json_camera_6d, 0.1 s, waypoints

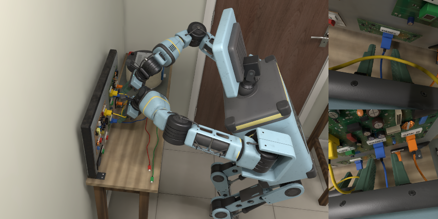R -199 -95 1604, -68 50 53, 10 -66 74, 29. L -215 42 1596, -67 51 55, 7 -69 72, 29. Base. Camera 1248, 7 -73 -68
{"right": {"position": [-0.199, -0.095, 1.604], "rotation": [-0.722, -0.559, -0.407, 0.097, -0.664, 0.741], "gripper": 0.029}, "left": {"position": [-0.215, 0.042, 1.596], "rotation": [-0.741, -0.520, -0.425, 0.070, -0.688, 0.722], "gripper": 0.029}, "base": [0.000, 0.000, 0.000]}

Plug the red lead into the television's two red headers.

{"right": {"position": [-0.186, -0.107, 1.602], "rotation": [-0.723, -0.559, -0.406, 0.094, -0.662, 0.744], "gripper": 0.029}, "left": {"position": [-0.199, 0.036, 1.573], "rotation": [-0.737, -0.527, -0.423, 0.077, -0.687, 0.722], "gripper": 0.029}, "base": [0.000, 0.000, 0.000]}
